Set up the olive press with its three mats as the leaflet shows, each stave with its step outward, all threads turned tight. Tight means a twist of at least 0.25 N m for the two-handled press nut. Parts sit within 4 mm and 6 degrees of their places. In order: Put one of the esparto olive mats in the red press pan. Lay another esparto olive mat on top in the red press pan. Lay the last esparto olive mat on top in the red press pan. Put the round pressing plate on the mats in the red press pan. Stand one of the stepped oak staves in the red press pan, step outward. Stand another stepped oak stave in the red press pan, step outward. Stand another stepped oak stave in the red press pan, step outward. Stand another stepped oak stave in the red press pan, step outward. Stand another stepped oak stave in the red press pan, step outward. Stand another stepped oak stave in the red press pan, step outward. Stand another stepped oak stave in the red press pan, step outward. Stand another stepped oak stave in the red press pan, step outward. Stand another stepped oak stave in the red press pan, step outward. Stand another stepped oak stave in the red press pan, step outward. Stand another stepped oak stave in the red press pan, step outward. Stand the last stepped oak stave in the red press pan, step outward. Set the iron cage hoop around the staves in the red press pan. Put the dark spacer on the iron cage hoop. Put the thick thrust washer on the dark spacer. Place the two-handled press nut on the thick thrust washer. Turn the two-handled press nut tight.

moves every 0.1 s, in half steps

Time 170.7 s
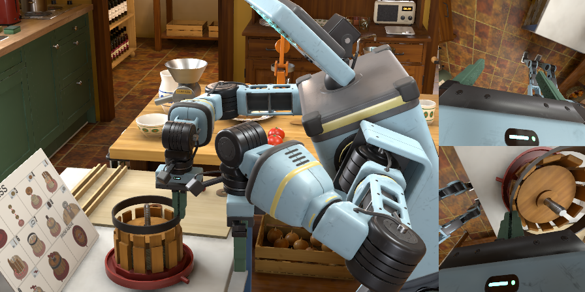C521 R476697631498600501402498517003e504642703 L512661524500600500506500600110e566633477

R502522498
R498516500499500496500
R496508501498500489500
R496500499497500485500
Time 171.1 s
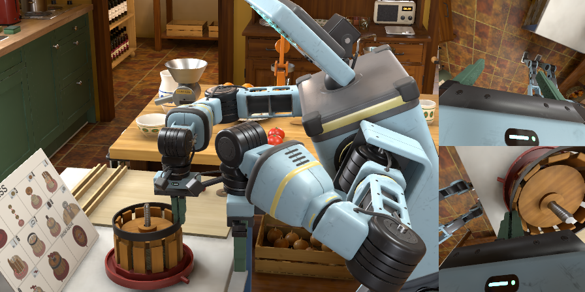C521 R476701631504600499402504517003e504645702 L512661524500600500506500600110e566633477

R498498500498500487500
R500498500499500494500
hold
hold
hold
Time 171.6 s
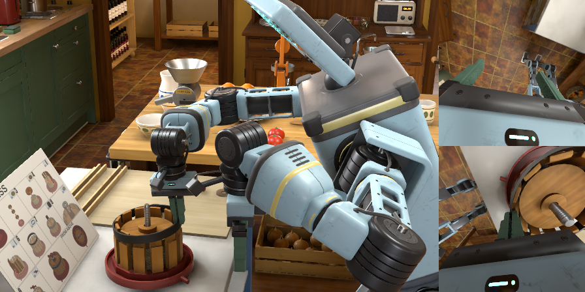C521 R476701631510600498402510517003e504646701 L512661524500600500506500600110e566633477

hold
R498500500500500500512
hold
R500498500500500500500
hold
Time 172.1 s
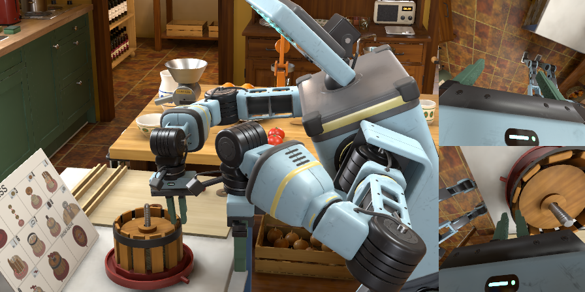C521 R476701631510599498402510517015e504646701 L512661524500600500506500600110e566633477

R500496500
R498476500503500509500
R495452503503502515540
R493450519503514515540
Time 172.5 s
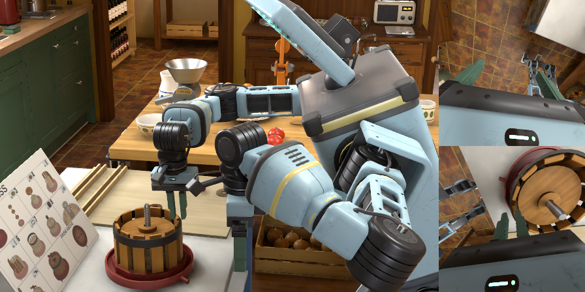C521 R475696632505600500402505518021e504642702 L512661524500600500506500600110e566633477

R487466538502530511540
R478490565501550506528
R472510586500566502500
R470522600498578500500
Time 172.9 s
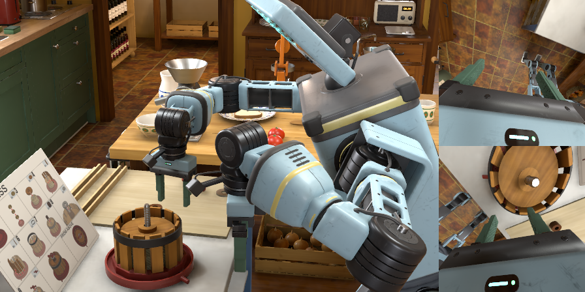C521 R471692644499600500413499550063e507641712 L512661524500600500506500600110e566633477

R467524606498584498500
R467522606500584498500
R467522606500582500500
R467524606500582500500e531504554
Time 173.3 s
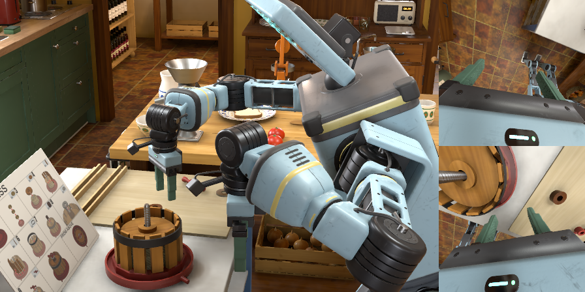C521 R464697667500600500459500591063e513644726 L512661524500600500506500600110e566633477

R466524608500584500500
R467522606500584500500
R467522606500582500500
R471524596500576500500
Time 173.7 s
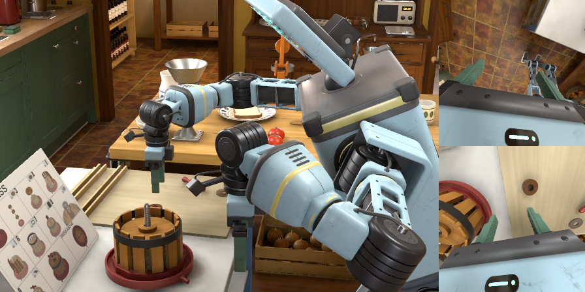C521 R457702690500600500519500598063e519645736 L512661524500600500506500600110e566634477

R475526583500564500500
R482540556500544500500
R488556532502526500500
R496560513502512500500
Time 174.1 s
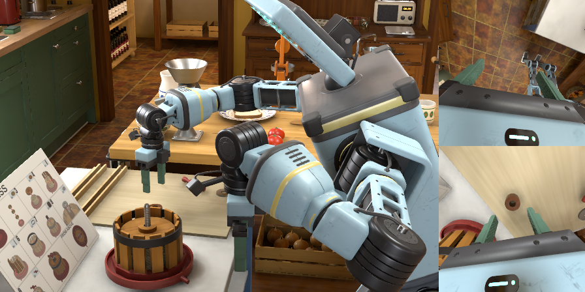C521 R454711703500600500553500585063e522649738 L512661524500600500506500600110e566634477

R499550504
R500528500
hold
hold
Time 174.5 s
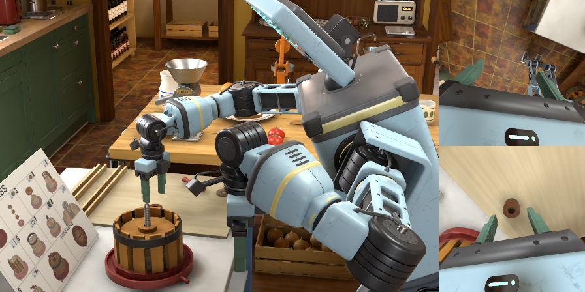C521 R453718704500600500554500584063e522652737 L512661524500600500506500600110e566634477

hold
R501518496
R503536494
R503544496
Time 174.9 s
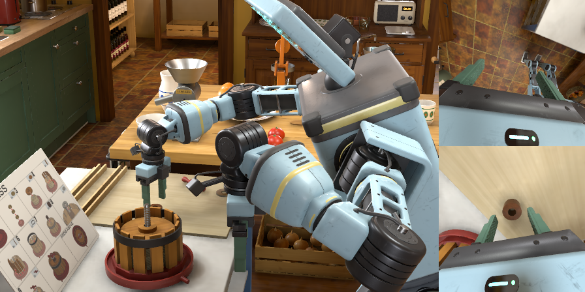C521 R454723703500600500554500584063e522654736 L512661524500600500506500600110e566634477

R500540500
R500538500
R502534500
R500520500
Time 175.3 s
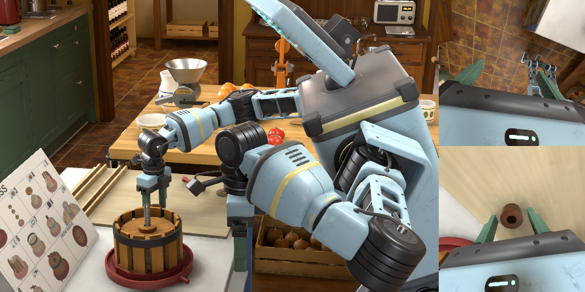C521 R454730703500600500554500584063e521657735 L512661524500600500506500600110e566634477

hold
hold
R500498498500500500460
R500498500500500500460
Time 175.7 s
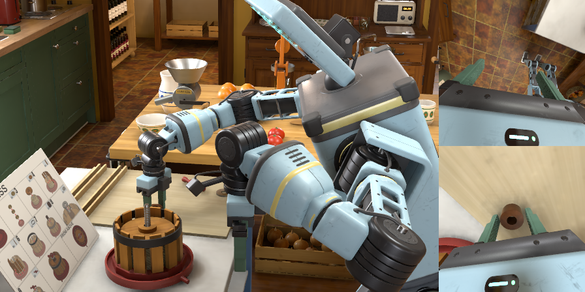C521 R454731703500600500554500584048e521658734 L512661524500600500506500600110e566634477

R500500500500500500460
R500500500500500500460
hold
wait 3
R500470500
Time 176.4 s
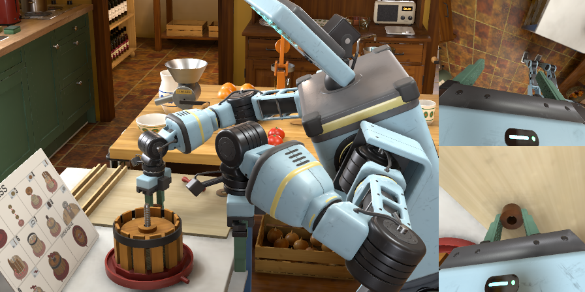C521 R454730703500600501554500584039e521658735 L512661524500600500506500600110e566634477

R500440498
R499420492498494500500
R502418478500484500500e495458505
R501420447500466500500
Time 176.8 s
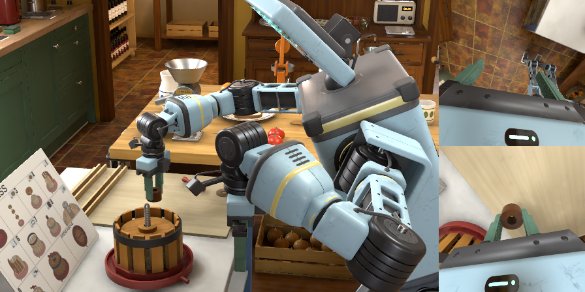C521 R454713699499600500547500588039e521651737 L512661524500600500506500600110e566634477

R503428415500448500500
R503436393500434498500
R502436385502428500500
R503436383502426500500
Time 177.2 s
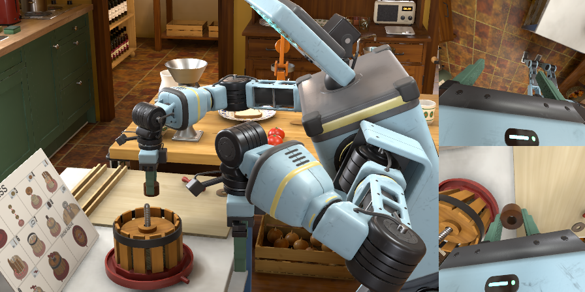C521 R454699676499600500499500600039e514645728 L512661524500600500506500600110e566633477

R504438385500428500500
R504442389498430500500
R502448399500438500500
R501456417500448500500
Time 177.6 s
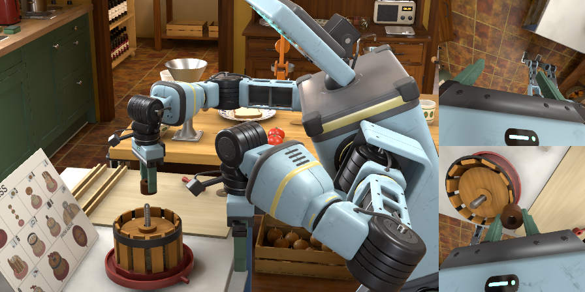C521 R455687653500600500452500587039e507639712 L512661524500600500506500600110e566633477

R501468439500462500500
R501484470500482500500
R501494492500494502500
hold
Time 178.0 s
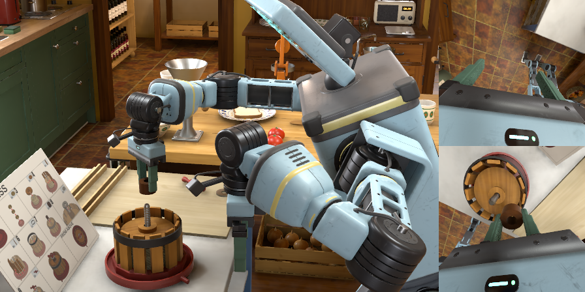C521 R455684648499600500441500580039e505636706 L512661524500600500506500600110e566633477

hold
R500502476
R503506450
R502510441500500498500
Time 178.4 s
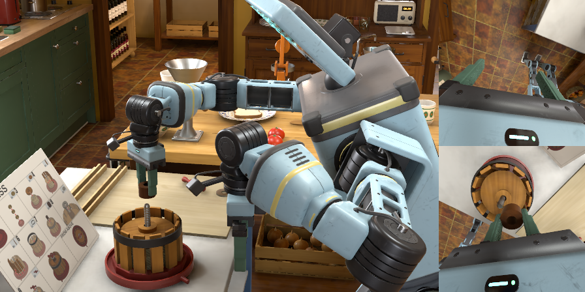C521 R455685641500600500441500580039e504636702 L512661524500600500506500600110e566633477

R501512449
R501520470
R500528488
R500534498
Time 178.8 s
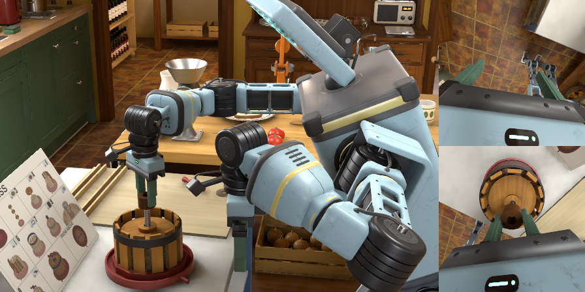C521 R455689636500600500441500581039e503638696 L512661524500600500506500600110e566633477

R500536500
R500546500
R500554500
R500550500
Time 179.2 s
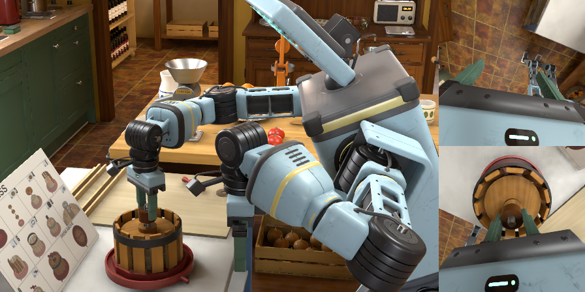C521 R456700636500600500441500580039e503643696 L512661524500600500506500600110e566634477

R500536500
R500518500
R500506500
hold
hold
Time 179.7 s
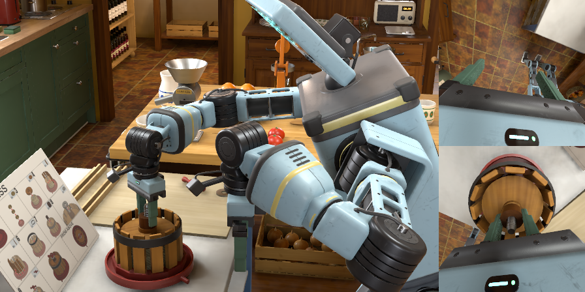C521 R456703636500600500441500580039e503646695 L512661524500600500506500600110e566633477

R500504500500500500516
hold
hold
hold
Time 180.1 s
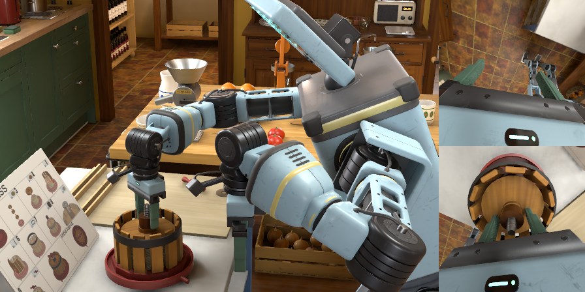C521 R456703636500600500441500580055e503646695 L512661524500600500506500600110e566634477

R500484502
R500456500
R503428507500504500516
R511416518500508500500
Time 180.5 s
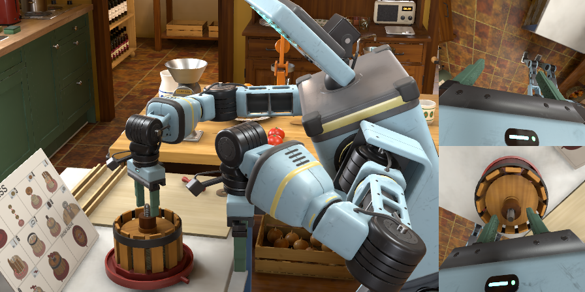C521 R456692637500600500442500582067e503642697 L512661524500600500506500600110e566634477

R524440547500520500500
R540484584500536498500e522488593
R551518611500546498500
R556528620500548498500
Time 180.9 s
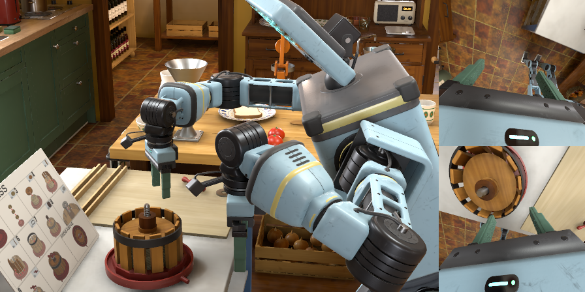C521 R465689655500600500466500594071e507638714 L512661524500600500506500600110e566633477

R556530616500548498500
R556528616500550498500
R556528616500550498500
R556528618500550500500
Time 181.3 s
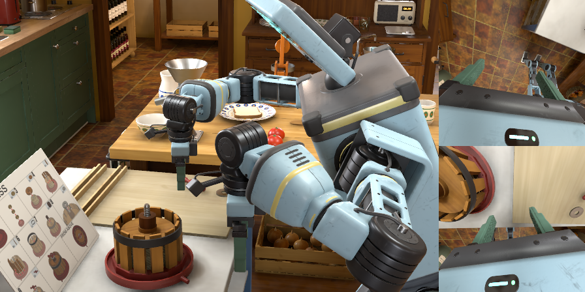C521 R477695680500600500502500600071e521642738 L512661524500600500506500600110e566633477

R554528615498548500500
R554526615498548498500
R554526615500548498500
R556528616500548498500e602494563
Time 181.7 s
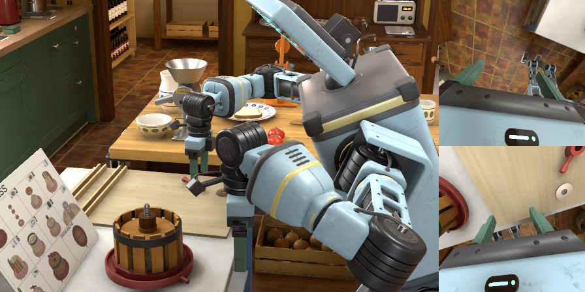C521 R489701705499600500537500593071e542644756 L512661524500600500506500600110e566633477

R555526613500548498500e602490553
R554526615500548498500e608490546
R553526613500548500500
R553528611500548500500
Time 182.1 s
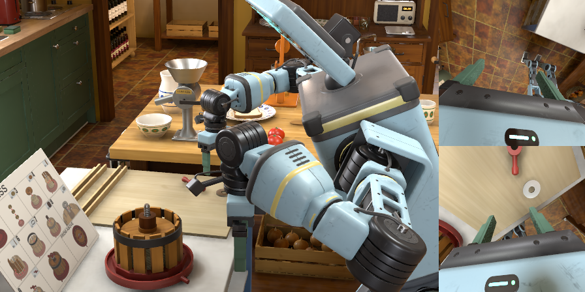C521 R501706729500600499568501574071e564642766 L512661524500600500506500600110e566633477

R544536593500540500500
R529550564502526500500
R514560533502514498500
R506560511
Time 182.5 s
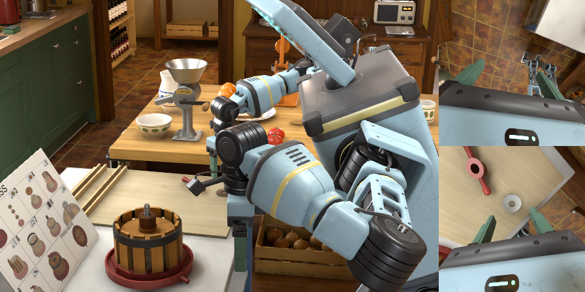C521 R506717741500600500580500561071e575641768 L512661524500600500506500600110e566633477

R500546502
R500522500
hold
hold
hold
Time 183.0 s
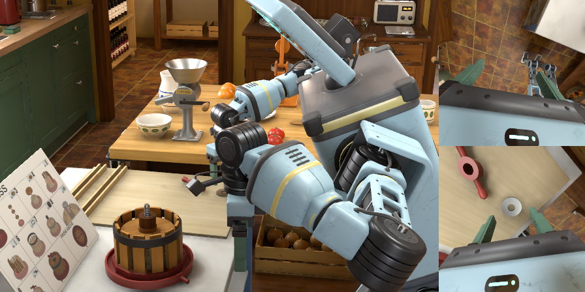C521 R506722741500600500579500561071e574643768 L512661524500600500506500600110e566633477

R498516500
R498530500
R500538500
R500534500
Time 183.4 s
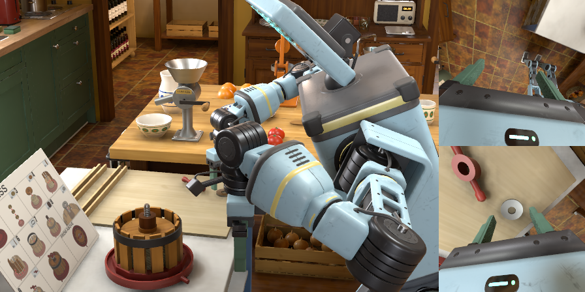C521 R506727741500600500579500561071e572644768 L512661524500600500506500600110e566633477

R500532500
R498528500500500502500
R500518500
hold
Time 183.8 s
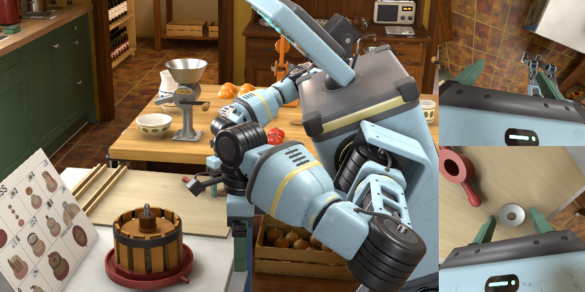C521 R506732741500600500579500561071e571646767 L512661524500600500506500600110e566633477

R500502500500500500460
R500502500500500500460
R498502498500500500460
R498502498498500500460
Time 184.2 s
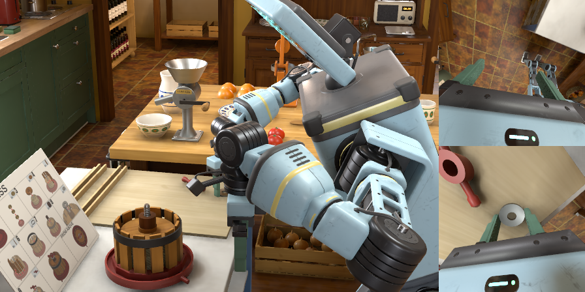C521 R506732741500600501579499561050e571646767 L512661524500600500506500600110e566633477

R498502500498500500490
R500502500500500502490
R500502500500500502490
hold
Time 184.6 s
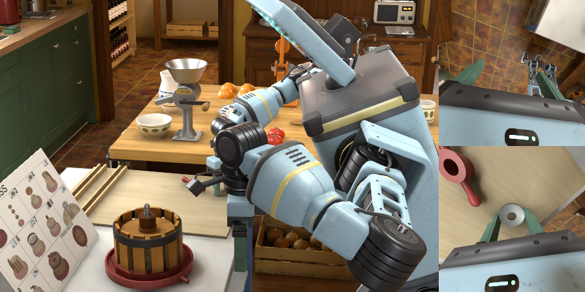C521 R506732741500600500579500561050e571646767 L512661524500600500506500600110e566633477

hold
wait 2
R500474500
R498446500
R495426495500498500500
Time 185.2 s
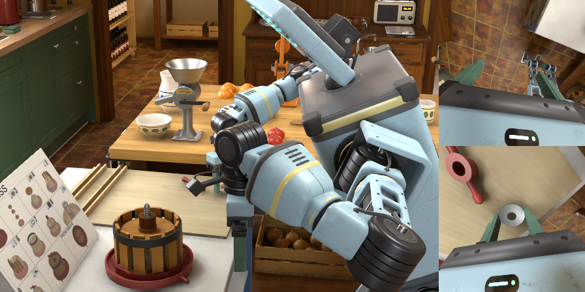C521 R506727741499600500579501561050e573644768 L511661524500600500506500600110e566633477

R493424482500492500500
R480432456500482500500
R464446427500474498500e445498490
R454458406500466498500e418502481
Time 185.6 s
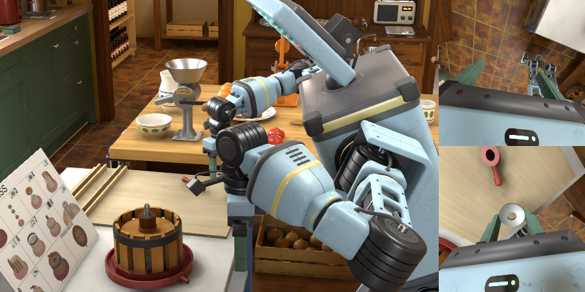C521 R502713732500600500572500570050e568643767 L512661524500600500506500600110e566633477

R449464397500462500500
R450468393500462500500
R450466395500462500500
R450468395500462500500
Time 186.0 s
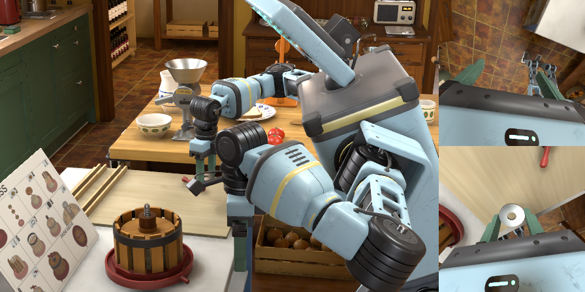C521 R491705710500600500549500587050e548644760 L512661524500600500506500600110e566634477

R448468395500462502500
R448466393500462502500e408490435
R450468395500462500500
R450468395500460500500
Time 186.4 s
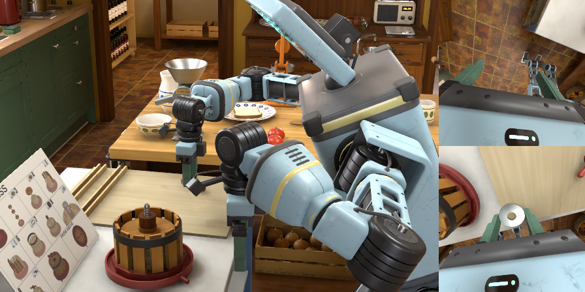C521 R479698687500600500523500597050e529643746 L512661524500600500506500600110e566633477

R448468393500460502500
R448466393500462502500
R450466393500462502500
R453470400500464500500
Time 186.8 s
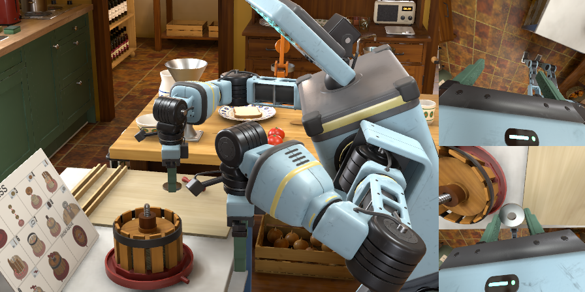C521 R468692664500600500494500600050e513641726 L512661524500600500506500600110e566633477

R455472409500466500500
R464476429500474502500
R475484449500482502500
R486492475500490502500
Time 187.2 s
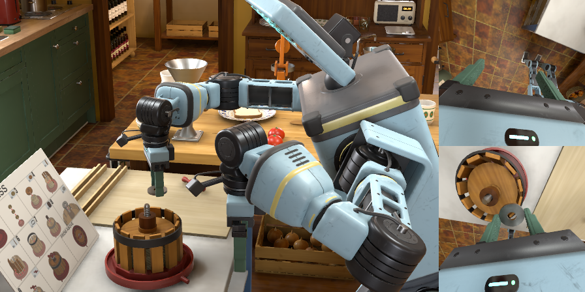C521 R461687648500600500474500596050e506638710 L512661524500600500506500600110e566633477

R495496493
hold
hold
hold
hold
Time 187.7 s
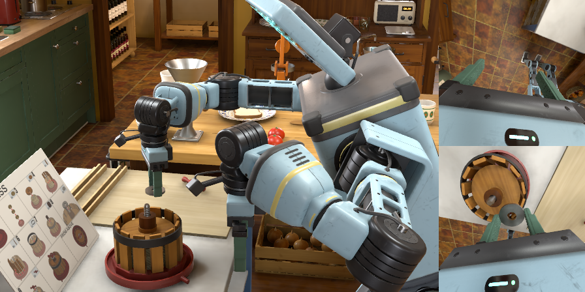C521 R460686647500600500472500596050e506638709 L512661524500600500506500600110e566633477

R492502478500500498500
R483504456
R482506444500500498500
R481508450500500498500
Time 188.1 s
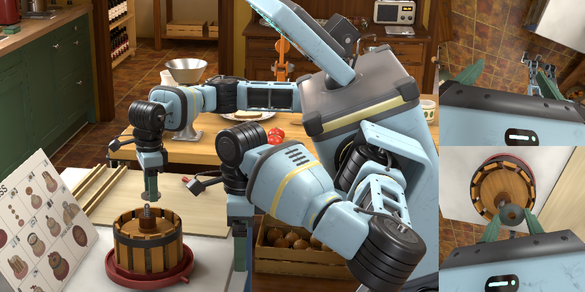C521 R457687640501600500472500596050e504638700 L512661524500600500506500600110e566633477

R488516467
R494524487
R498530498
R500532500
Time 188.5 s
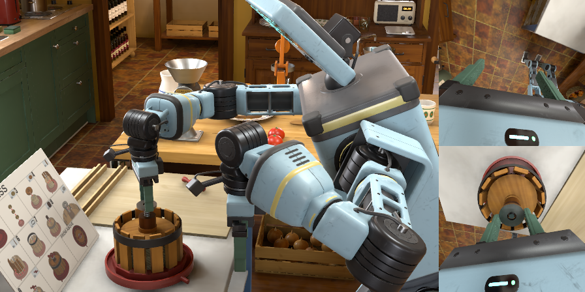C521 R456692635502600500472500596050e503640695 L512661524500600500506500600110e566633477

R500532500
R500528500
R500518500
hold
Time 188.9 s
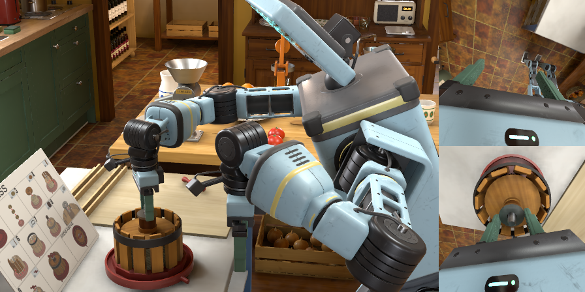C521 R456697635502600500472500596050e503643695 L512661524500600500506500600110e566633477

hold
hold
R500504500500500500514
hold
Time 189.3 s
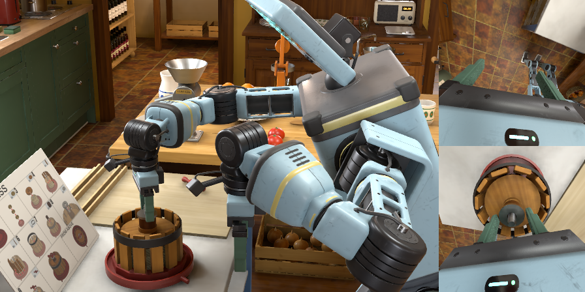C521 R456698635502600500472500596063e503643695 L512661524500600500506500600110e566633477

hold
hold
R502484500
R500456500
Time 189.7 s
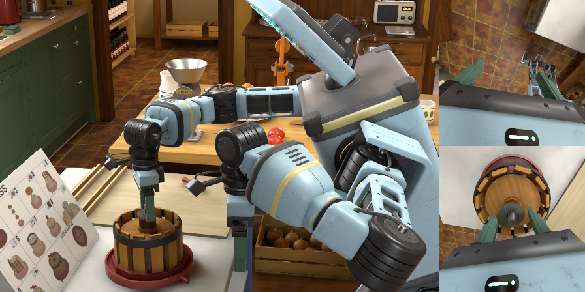C521 R456696635502600500472500596064e503643695 L512661524500600500506500600110e566633477

R503438519500492500490
R512440549500476500500
R519456585500460500500
R523476610500446500500e526484602
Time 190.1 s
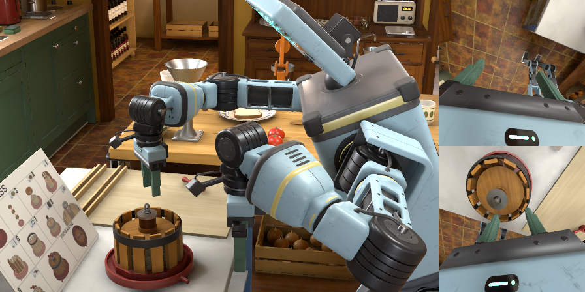C521 R458684648501600501452500588054e505637705 L512661524500600500506500600110e566633477

R525498622500440498500
R526510625500440500500
R526518625500438500500
R527522623500438500500
